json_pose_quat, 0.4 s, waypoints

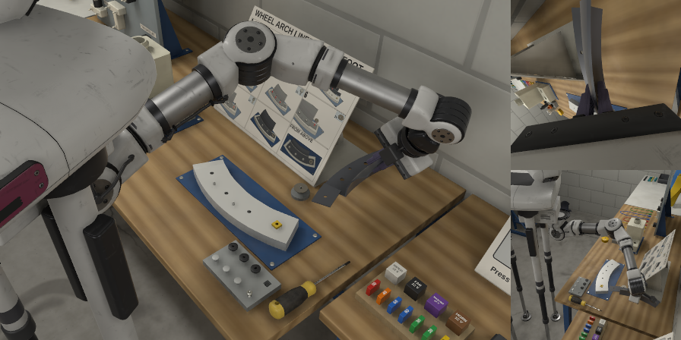R 678 -374 125, 25 52 -82, -33 -75 -57, 8. Base. Camera -156 -528 814, 67 35 -66, 46 -89 0
{"arm": {"position": [0.678, -0.374, 0.125], "rotation": [0.293, -0.933, 0.198, -0.069], "gripper": 0.008}, "base": [0.000, 0.000, 0.000]}

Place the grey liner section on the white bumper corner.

{"arm": {"position": [0.610, -0.300, 0.190], "rotation": [0.249, -0.968, -0.007, -0.014], "gripper": 0.000}}
